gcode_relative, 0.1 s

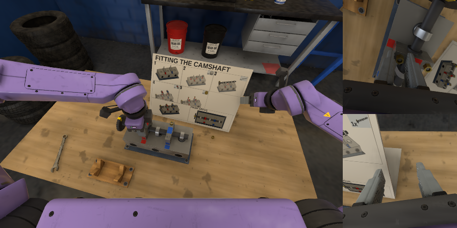R 482 -330 176, 62 0 -79, 0 -100 0, 59. L 360 108 152, 0 0 -100, 100 -5 0, 22. Base. Head 0 56. Camera 121 0 611, 56 0 -83, 0 -100 0

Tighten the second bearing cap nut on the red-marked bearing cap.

T2 G91 G1 X0.3 Y0.0 Z-0.1 A0.0 B0.0 C-11.4 S0.0
